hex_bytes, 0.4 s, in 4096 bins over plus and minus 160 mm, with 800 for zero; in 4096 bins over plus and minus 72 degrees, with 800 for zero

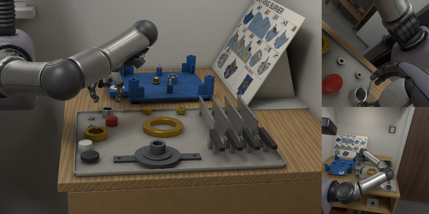R -134 490 1342, 0 100 0, -100 0 8, 43, tips 13 12 104, 20 67 105, 5 68 105, -9 34 56. Base. Camera 549, 1 36 93, 100 -2 0

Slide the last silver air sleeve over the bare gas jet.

7FD7ED93280080080078B800800800800800800800800800800800800800800800
